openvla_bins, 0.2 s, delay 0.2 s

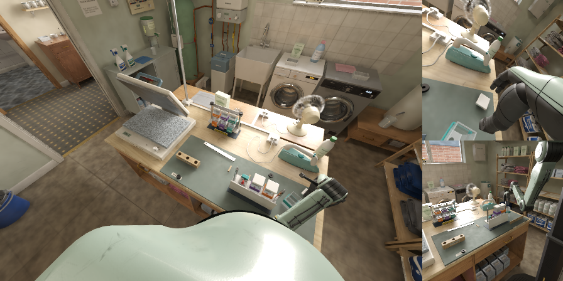R 529 258 783, -2 63 78, 80 -46 38, 81, tips 19 6 149, 30 106 150, 9 106 150, -13 49 79. Base. Camera 944, 0 -63 -78

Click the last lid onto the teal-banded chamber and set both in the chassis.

143 140 153 128 128 127 181 128 128 128 128 128 128 128 128 128 128 128 128 128 128 128
